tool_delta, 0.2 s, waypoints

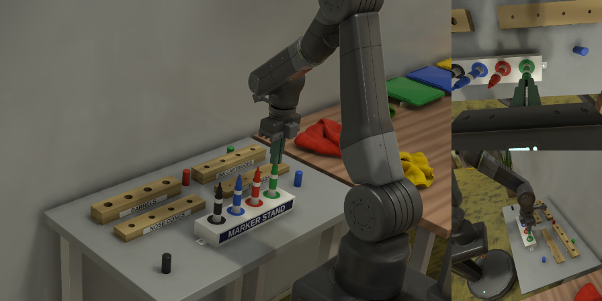R 196 813 1610, 0 100 0, 69 0 72, 4. Base. Camera 960, 4 44 90, 100 -8 0

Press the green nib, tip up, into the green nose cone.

R500500493500500501496 B500500500
